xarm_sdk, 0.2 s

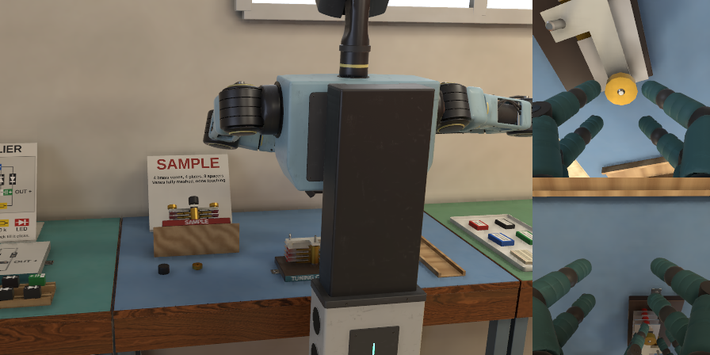R 344 -241 158, 0 9 -100, -100 -1 0, 50, tips 18 -33 131, 19 33 131, -19 33 131, -19 -33 131. L 284 -73 99, -3 -8 -100, 95 -31 0, 34, tips 19 25 131, 19 -25 131, -19 -25 131, -19 25 131. Base. Camera -1187 435 666, 95 -19 -26, -19 -98 2
right.set_servo_cartesian([343.8, -240.9, 157.8, -179.8, 5.1, -89.6])
right.set_gripper_position(381)
right.move_thumb(18.5, -33.1, 130.5)
right.move_index(18.6, 33.1, 130.9)
right.move_middle(-18.6, 33.0, 130.8)
right.move_ring(-18.6, -33.1, 130.7)
left.set_servo_cartesian([284.4, -73.2, 99.1, -179.7, 5.0, 72.1])
left.set_gripper_position(261)
left.move_thumb(18.8, 25.1, 131.1)
left.move_index(18.6, -25.4, 131.4)
left.move_middle(-18.6, -25.0, 131.1)
left.move_ring(-18.6, 24.9, 131.0)
base.move(0.0, 0.0, 0.0)

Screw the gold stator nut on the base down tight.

right.set_servo_cartesian([343.9, -241.0, 157.8, -179.8, 5.0, -89.6])
right.move_index(18.6, 33.2, 131.0)
right.move_middle(-18.6, 33.1, 130.9)
right.move_ring(-18.6, -33.2, 130.8)
left.set_servo_cartesian([294.9, -73.3, 98.4, -180.0, 5.0, 109.6])
left.move_thumb(18.8, 25.8, 131.0)
left.move_index(18.6, -25.1, 131.4)
left.move_middle(-18.6, -25.1, 131.1)
left.move_ring(-18.6, 24.5, 131.1)
base.move(-0.2, 0.0, 0.0)
